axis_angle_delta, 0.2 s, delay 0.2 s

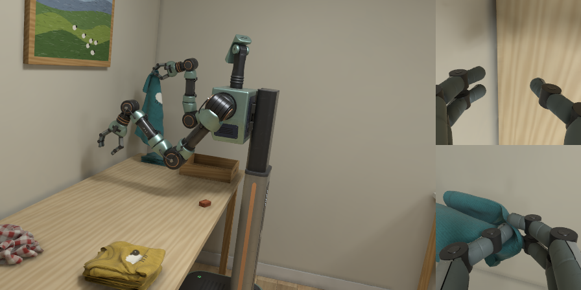R 601 -314 549, 94 -14 -31, 31 -3 95, 0, tips 0 -3 142, 12 7 146, -12 6 145. L 600 204 187, 42 0 -91, -91 0 -42, 51, tips 0 34 146, 12 -34 147, -12 -34 147. Base. Camera -311 1960 646, 21 -96 -19, -97 -23 12

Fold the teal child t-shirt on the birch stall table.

right position: 0.0 0.0 4.4; rotation: -0.04 -0.99 -0.15 5.5; thumb: 0.0 1.8 -1.1; index: 0.0 -1.7 -0.9; middle: 0.0 -1.7 -0.9
left position: 0.0 0.0 0.0; gripper: 5.0; thumb: 0.0 0.1 0.0; index: 0.0 0.0 0.0; middle: 0.0 0.0 0.0
